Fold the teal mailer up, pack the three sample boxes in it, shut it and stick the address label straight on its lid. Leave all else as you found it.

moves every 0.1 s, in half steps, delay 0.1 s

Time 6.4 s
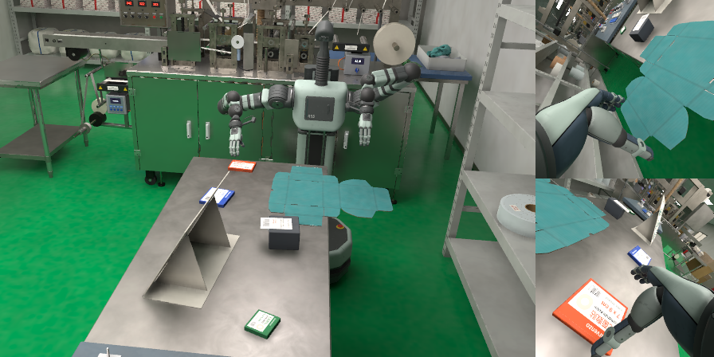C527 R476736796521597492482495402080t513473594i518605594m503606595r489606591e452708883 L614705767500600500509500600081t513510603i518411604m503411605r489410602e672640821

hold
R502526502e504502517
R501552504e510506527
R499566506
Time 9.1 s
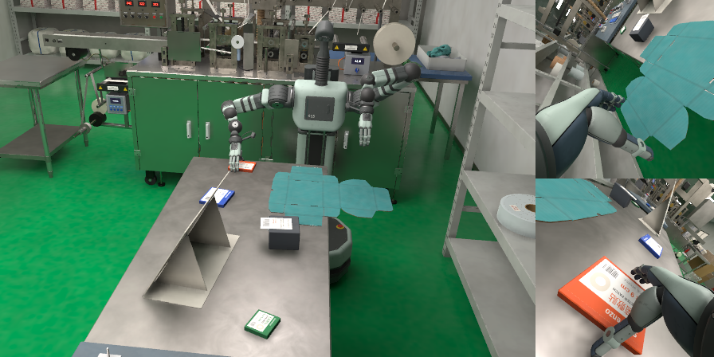C527 R475755796521597492482496402080t513473593i518605594m503606595r489606591e456713891 L614705767499600500509500600081t513510603i518411604m503411605r489410602e672640821

Ri500495504m500495504r500495504
R500498502500500500500i500495503m500495503r500495504
Rt500501501i500494504m500495503r500495503
Rt500501501i500495503m500495503r500494504
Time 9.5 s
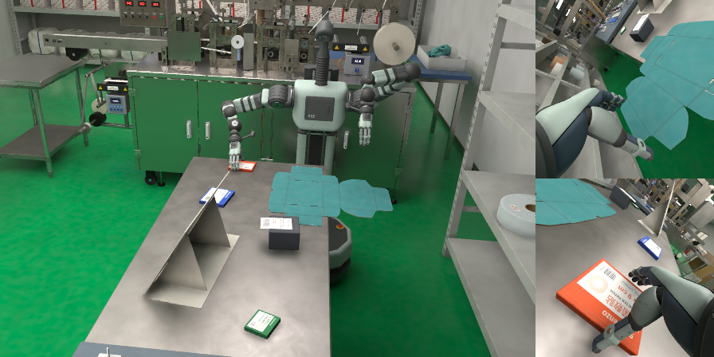C527 R475754797522597492482495402080t513478597i517599598m503599600r489600596e455713890 L614705767499600500509500600081t513510603i518411604m503411605r489410602e672640821

R502498500t500503502i500495503m500495503r500494503
Rt500504502i500494503m500495503r500495503
Rt500504502i500495503m500495503r500495503
Rt500504502i500495502m500495502r500495502
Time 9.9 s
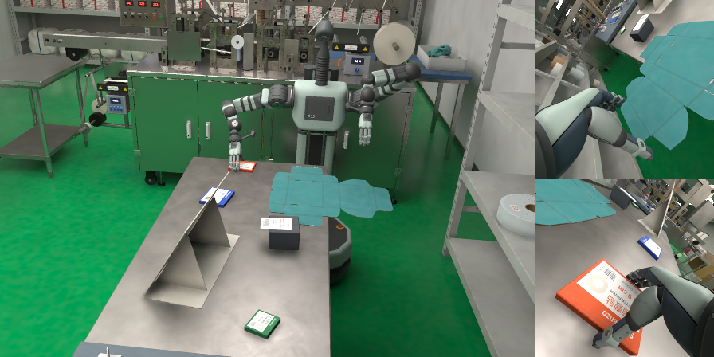C527 R475755796521597492482495402080t513482599i517592603m503593604r490594600e455712890 L614705767499600500509500600081t513510603i518411604m503411605r489410602e672640821

Rt500503502i500495502m500495501r500495501
Rt500498499i501500500m500495501r500495501
Ri500501500r500494500
Rr500499500
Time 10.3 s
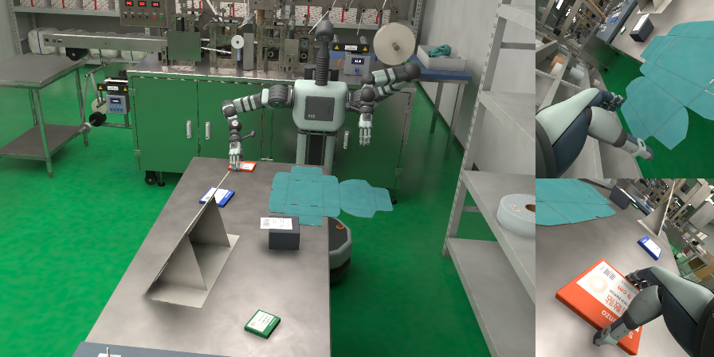C527 R475754796521597491482495402080t513482599i518591604m503589605r490588602e455712890 L614705767499600500509500600081t513510603i518411604m503411605r489410602e672640821

Rm500494501
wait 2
Rm500494500
Rt500504502i500496502m500498501r500498501
Rt500510504i500493503m500497501
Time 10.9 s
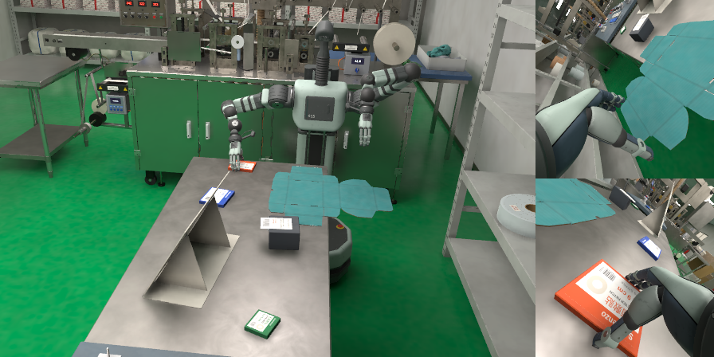C527 R475754796521597491482495402080t513481599i518591603m504587605r489588602e455713890 L614705767499600500509500600081t513510603i518411604m503411605r489410602e672640821

Rt500516505i500490503m500495501r500497501
Rt499515504i500490503m500493501
R500492500i500489503 L498502502t500497501i500503501m500503500r500504500
R497472497500498500500m500492501r500496501 L494506501500502500500t500494501i500507501m500507500r500507500
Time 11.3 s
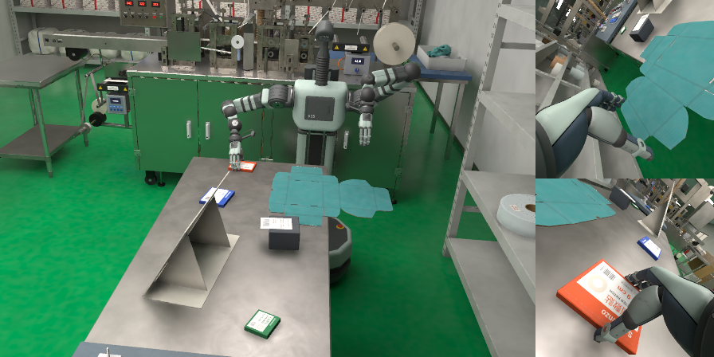C527 R475754797521597491482495402080t514486601i518589604m504587605r489587602e455713890 L614705767499600500509500600081t513510603i518411604m503411605r489410602e672640821

R487460485500490500500 L471520502496510501500t500491501i500510501m500510500r500509500
R473464467500480500500 L440540501491522504500t500489500i500510500m500511500r500510500
R460472452500472500500t498511502 L416558499490530506500t500489500i500509500m500511500r500511500
R453476446500470500500 L404566499490534508500t500489500i500510500m500511500r500511500
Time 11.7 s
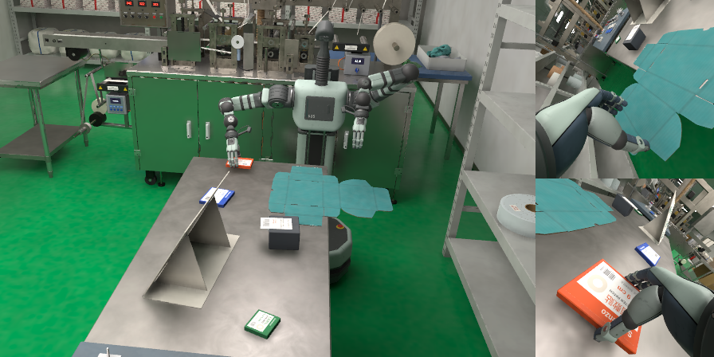C527 R471747792522597494492495400080t514486601i518589604m504587605r489587602e452708886 L605711766498600496519504598063t513499605i518423605m503423605r490422602e669640817

R451476446500470500500 L400570500488536508500t500489500i500510500m500511500r500511500
R453474446498470500500 L401568502488536508500t500489500i500511500m500511500r500511500e445540428
R454472449498468500500 L403568502488536508500t500495500i500502500m500501500r500505500e447552428
R454472449498468502500t497510502r501496501 L403566500488536509500t501481496i500509498m500505498r500504500e447562435
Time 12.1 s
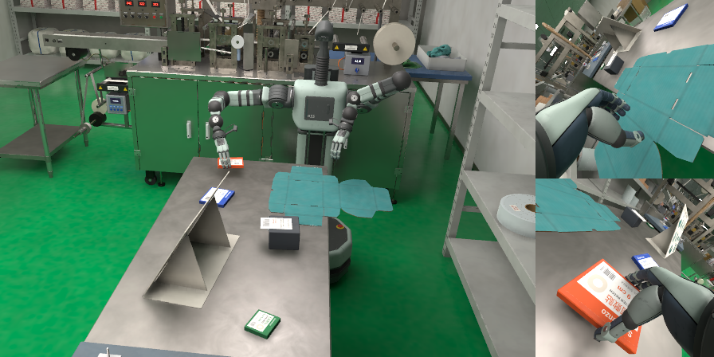C527 R461743780524597499515495401080t514487601i518589604m504587605r489587602e447695873 L583725765492599489543513590037t513486605i518436606m503436605r490436602e657645803

R454474449500470502500 L403566500488534509500t500501500i500503500m500503500e448570439
R454474449500470500500 L402566498488534508500t500501500r500502500
R452474448500470500500 L402564498486536507500t501491498i500507499m500503500
R452474448498470500500 L402566498486536509500t500501500i500499500m500501500
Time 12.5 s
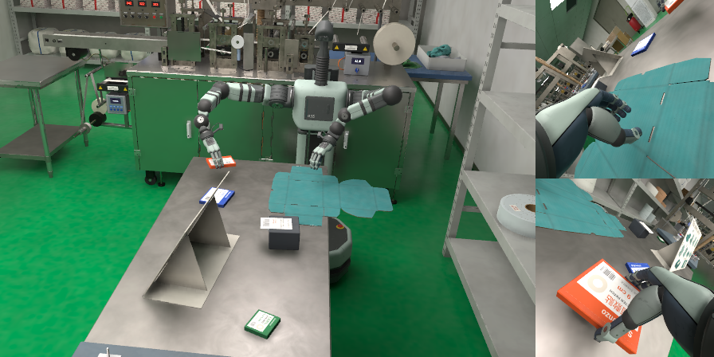C527 R451737768523597504537495407080t513486601i518589604m504587606r490587603e448678856 L562740764484597484562523575030t513482604i518439605m503439605r490438602e646658790

R466478459498478500500 L426550500490528508500i500498500
R486486480500488502500t497509502i499489503 L465524500495514505500
L493502503m500499500
hold
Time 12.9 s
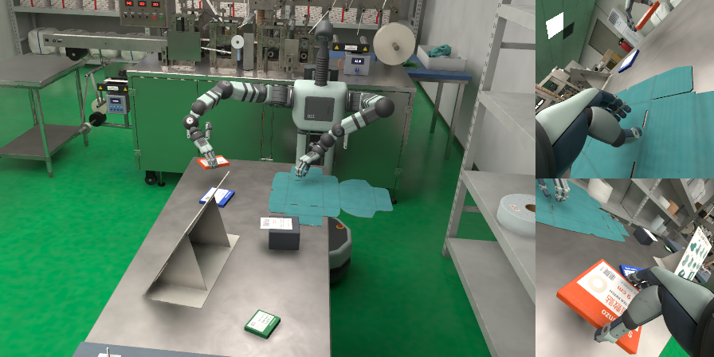C527 R445735761522597507550495414080t513486601i518589604m504587606r490587603e453672838 L549749764478596481572529563030t513482604i518439605m504440605r490438602e638671784

hold
hold
hold
R502500500 L504500499
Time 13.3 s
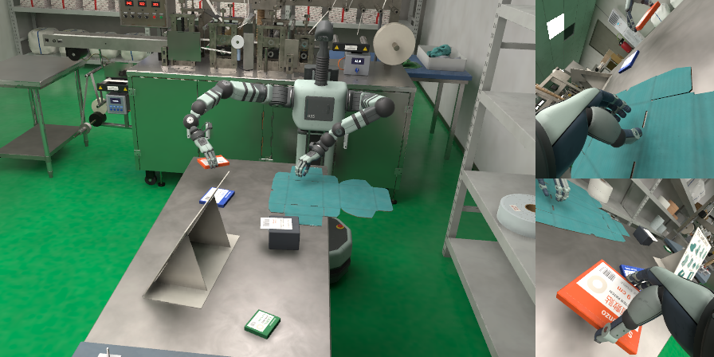C527 R445734761521597507550495414080t513486601i517589604m504587606r490587603e454672838 L549749764478596481572529563031t513482604i518439605m503439605r490438602e638671784

L504498501
R503498503
Rt498508502i500489503r500496501
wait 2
B498496504
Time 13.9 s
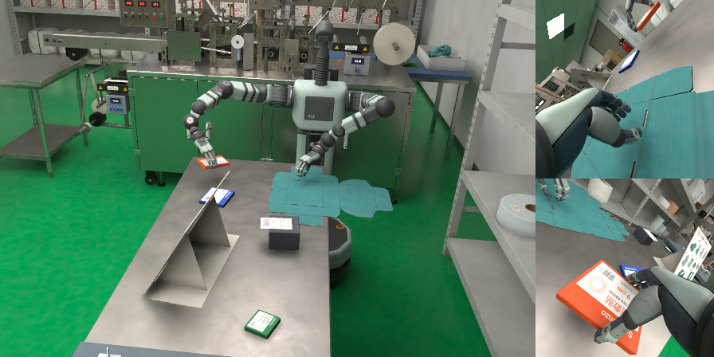C527 R445735761521597507550495413080t513485601i518588605m504587606r490587603e454672838 L549749764478596481572529563031t513482604i518439605m503439605r490438602e639671784

B496489512
B493480522
B490471530
R497500503500500498500 B488464538
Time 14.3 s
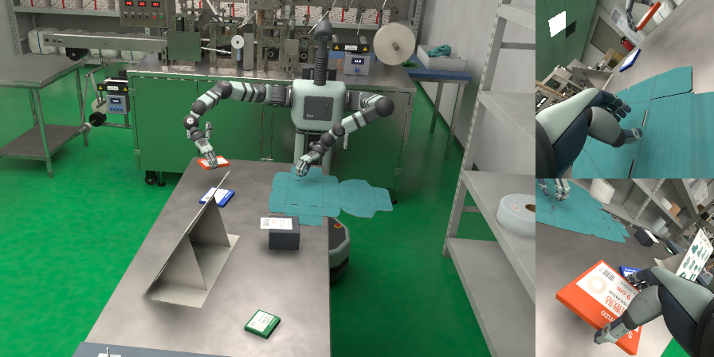C527 R445734759521597507553495415080t513485601i518588605m504586606r490587603e451672836 L550749765478596480570529565031t513482604i518439605m503439605r490438602e637671788

Rt499509502r500497501 B486456546
B484451552
B483446557
B482442562
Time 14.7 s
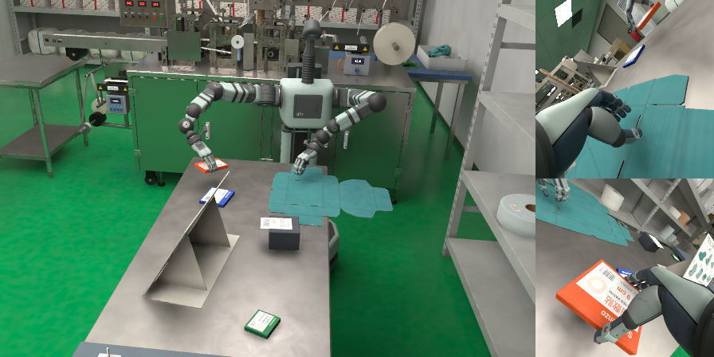C527 R444735750521597510563495423080t513485601i518588605m504587606r490587603e440672827 L547749769481596478561529574031t513482604i518439605m503439605r490438602e631671804

B481437566
B480435568
R502498502 B480434569
B480435570
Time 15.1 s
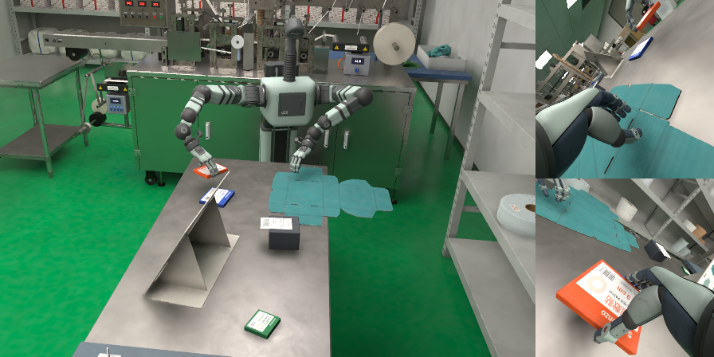C527 R445735737518597514577495436080t513485601i518588605m504587606r489587603e427672811 L543749775486596474546529584031t513482604i518439605m503439605r490438602e619671826

B481436569
B481438566
B482441562
B483447556
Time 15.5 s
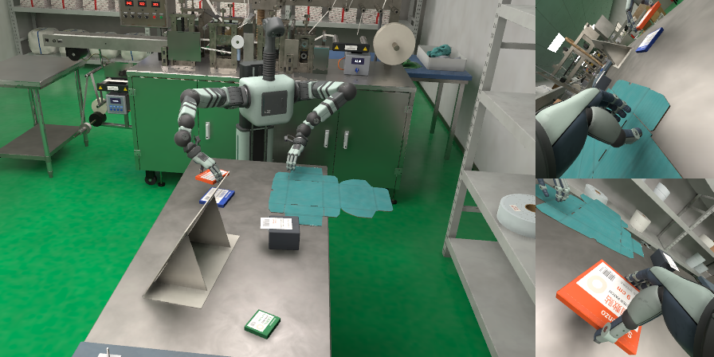C527 R450735724515597518588495453080t513485601i518588605m504587606r489587603e417672793 L537749781491596472528529591031t513482604i518439605m503439605r490438602e602671845

B485452551
B486459544
B489466536
B491474528
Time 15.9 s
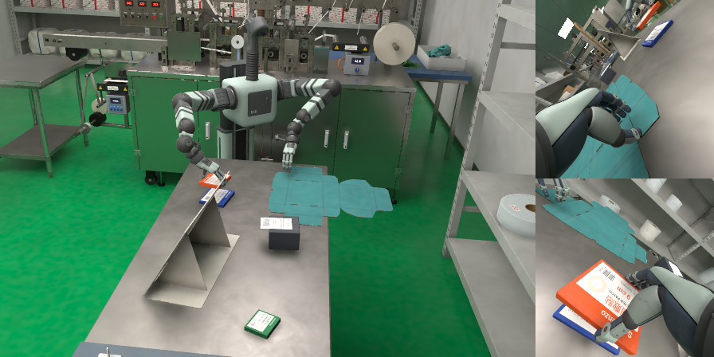C527 R454735714513597520594495467080t513485601i518588605m504587606r489587603e412672778 L532749784496596471514529595031t513482604i518439605m503439605r490438602e587671858

B494482519
B496490510
hold
hold
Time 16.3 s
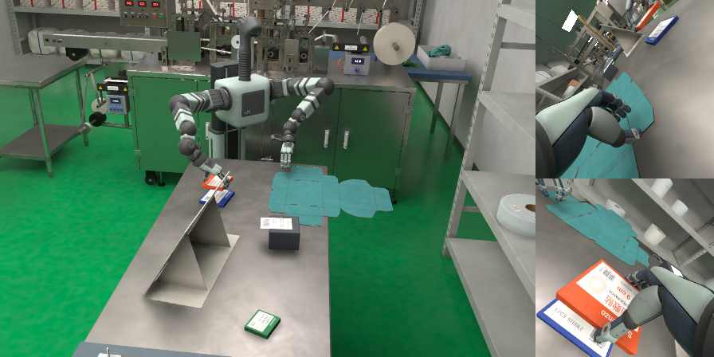C527 R457735710511597520596495473080t513485601i518588605m504587606r489587603e410672771 L530749785497596471508529595031t513482604i518439605m503439605r490438602e580671862

hold
hold
Rt499509502i499488503
hold
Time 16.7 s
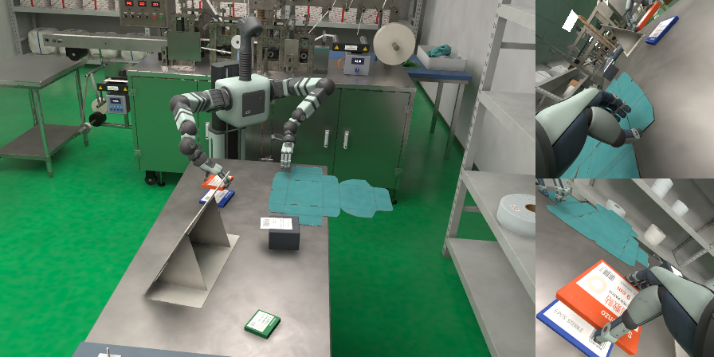C527 R457735711511597520596495473080t513485601i518588605m504587606r489587603e410672771 L530749785497596471508529595031t513482604i518439605m503439605r490438602e580671862

hold
hold
R500528508500498500500
R500558510
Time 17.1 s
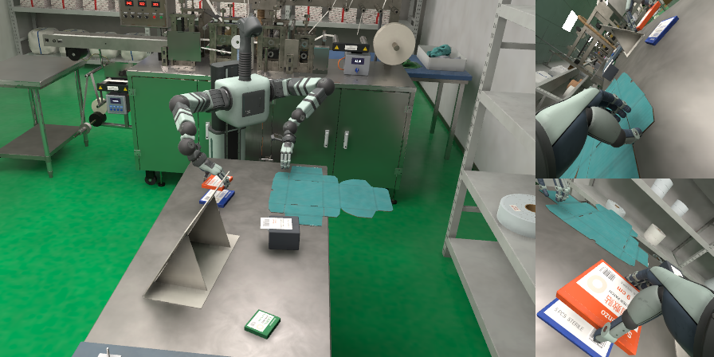C527 R457735711511597520596495472080t514485601i517588605m503586606r489587603e410672771 L530749785497596471508529595031t513482604i518439605m503439605r490438602e579671862

R500566510500498500500
R501552506
R501528504
R501508504
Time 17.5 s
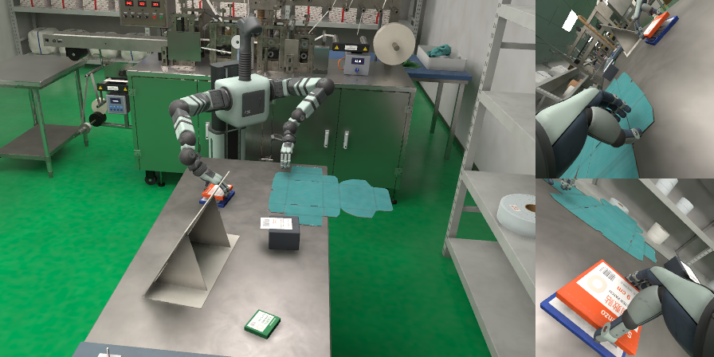C527 R457747712511597521596495474080t514485601i517588605m503586606r489587603e409678771 L530749785497596471508529595031t513482604i518439605m503439605r490438602e579671862

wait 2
Rt497509502
hold
R499496504
R499494504
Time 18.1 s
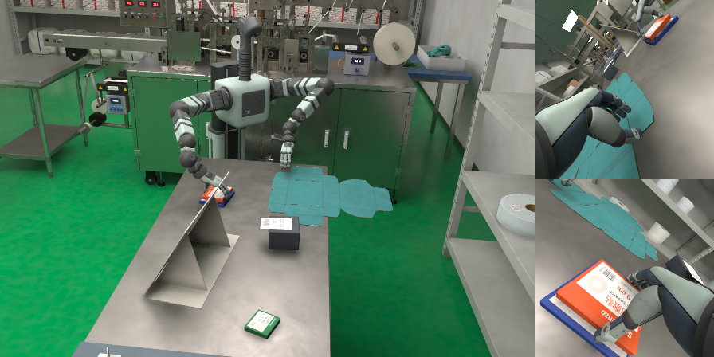C527 R457749712511597521596495474080t513485601i517588605m503586606r489587603e409678770 L530749785497596471508529595031t513482604i518439605m503439605r490438602e579671862

hold
hold
hold
R501500504
R501504504
